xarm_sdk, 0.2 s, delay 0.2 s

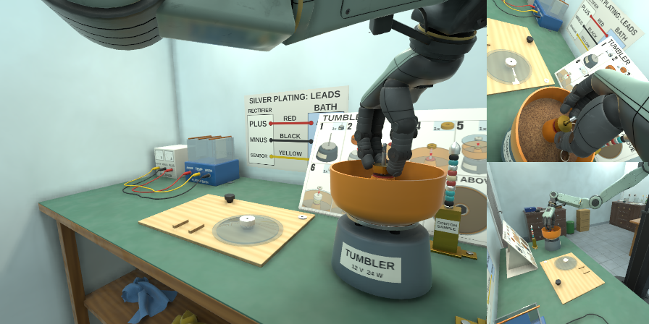R 753 -147 191, 0 0 -100, 58 81 0, 33, tips 19 30 148, 31 82 150, 8 82 150, -14 49 79. Camera 334 -336 272, 59 79 -18, 79 -61 -4
arm.set_servo_cartesian([753.0, -147.1, 191.4, 180.0, 0.0, 144.5])
arm.set_gripper_position(243)
arm.move_thumb(19.1, 30.2, 148.3)
arm.move_index(30.7, 82.1, 150.1)
arm.move_middle(7.8, 82.3, 149.7)
arm.move_ring(-13.6, 48.7, 79.3)

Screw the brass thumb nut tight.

arm.set_servo_cartesian([752.7, -147.1, 191.2, 179.9, 0.0, 144.4])
arm.set_gripper_position(176)
arm.move_thumb(19.1, 34.2, 148.3)
arm.move_index(30.7, 76.1, 150.2)
arm.move_middle(7.8, 77.2, 149.7)
arm.move_ring(-13.7, 48.7, 79.2)
